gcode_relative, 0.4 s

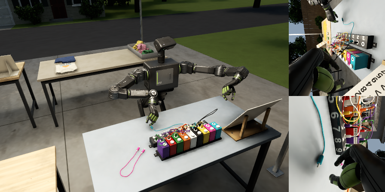R 428 -274 56, 19 -65 -74, 96 29 0, 13, tips 15 27 124, 15 66 126, 6 44 74, -10 40 66, -21 39 60. L 609 259 240, 65 -29 -70, 40 91 0, 13, tips 15 -27 124, 16 -66 125, 7 -44 74, -10 -40 66, -21 -39 59. Base. Camera 1524 -659 935, -83 27 -49, 33 94 -4

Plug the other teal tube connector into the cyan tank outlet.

T1 G91 G1 X1.1 Y0.5 Z-0.7 A-1.2 B-0.9 C-15.7 S12.3
T2 G91 G1 X0.2 Y0.3 Z-0.1 A0.0 B0.0 C0.0 S13.1
